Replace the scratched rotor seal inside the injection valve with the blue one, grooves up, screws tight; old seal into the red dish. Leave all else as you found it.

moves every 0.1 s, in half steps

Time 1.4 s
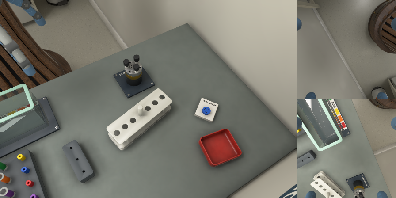C560 R415603346500600500565500576195t500390679i609500679m500609679r391500679e323545300 L454612455500600500435500424195t500610679i610500679m500390679r390500679e451584550

R496498501 L498498500
B502498504
B507495513
R498500498 B514489526
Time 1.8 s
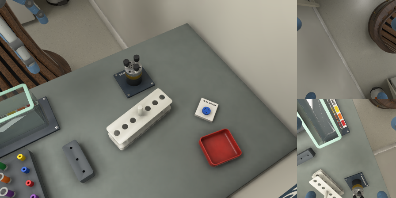C560 R418603347500600500563500577195t500390679i609500679m500609679r391500679e326545298 L455612457500600500437500422195t500610679i610500679m500390679r390500679e449584551

B521484538
B527480549
L497498496 B532477558
B536474566
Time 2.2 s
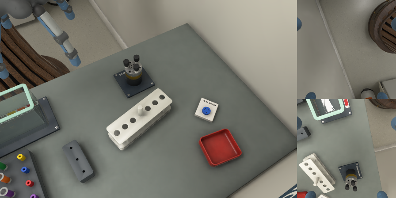C560 R440603351500600500550500586195t500390679i609500679m500609679r391500679e353546289 L458612464500600500450500413195t500610679i610500679m500390679r390500679e439584556

B539472571
B540471574
B541471575
B540472573
